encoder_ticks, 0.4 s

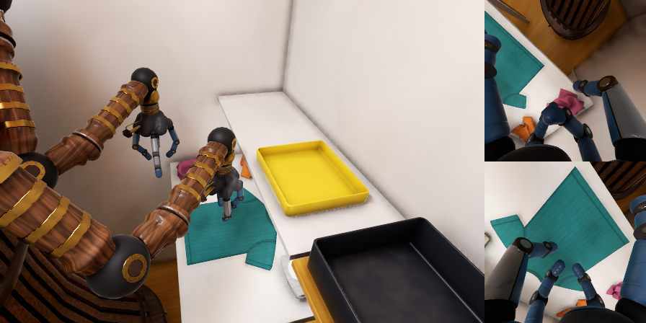R joints 30 29 -76 93 28 -100 -36, 583 -20 916, 0 0 -100, 10 100 0, 50, tips 0 -35 179, 140 0 161, 0 35 179, -14 0 171. L joints 90 -43 -63 135 -39 -107 -54, 409 230 1022, 0 -1 -100, -100 9 0, 50, tips 0 34 178, 139 0 161, 0 -35 179, 26 0 113. Torso joints 577. Camera 395 -660 1615, 30 75 -59, 94 -35 3
2391,2372,1188,3109,2368,915,1640,50,0,-35,179,140,0,161,0,35,179,-14,0,171,3073,1557,1328,3579,1601,826,1437,50,0,34,178,139,0,161,0,-35,179,26,0,113,577

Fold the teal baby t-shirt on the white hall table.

2378,2337,1226,3117,2326,899,1780,50,0,-35,179,140,0,160,0,34,179,3,0,158,3090,1561,1328,3540,1622,838,1450,50,0,34,178,140,0,160,0,-35,178,25,0,113,577
